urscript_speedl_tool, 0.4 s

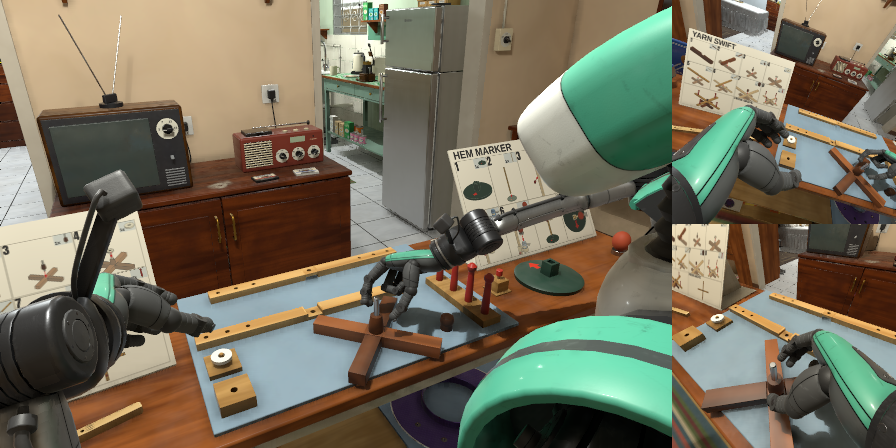R 74 472 700, -46 79 -41, -71 -5 71, 47, tips 15 16 125, 24 78 125, 6 78 125, -10 41 66, -21 39 60. L -164 267 388, 47 61 64, 80 0 -60, 48, tips 15 -15 124, 21 -78 125, 4 -78 125, -12 -79 122, -27 -81 109. Base. Camera 552, -1 40 92, 100 2 0

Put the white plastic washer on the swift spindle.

speedl(in_tool([0.157, 0.071, -0.049, 0.06, -0.28, -0.16]), a=5) # right
rq_move(129) # right
set_thumb([0.000, 0.000, 0.000]) # right
set_index([0.000, 0.000, 0.000]) # right
set_middle([0.000, 0.000, 0.000]) # right
set_ring([0.000, 0.000, 0.000]) # right
set_little([0.000, 0.000, 0.000]) # right
speedl(in_tool([0.000, 0.000, 0.000, 0.00, 0.00, 0.00]), a=5) # left
rq_move(128) # left
set_thumb([0.000, 0.000, 0.000]) # left
set_index([0.000, 0.000, 0.000]) # left
set_middle([0.000, 0.000, 0.000]) # left
set_ring([0.000, 0.000, 0.000]) # left
set_little([0.000, 0.000, 0.000]) # left
set_base([0.000, 0.000, 0.000])
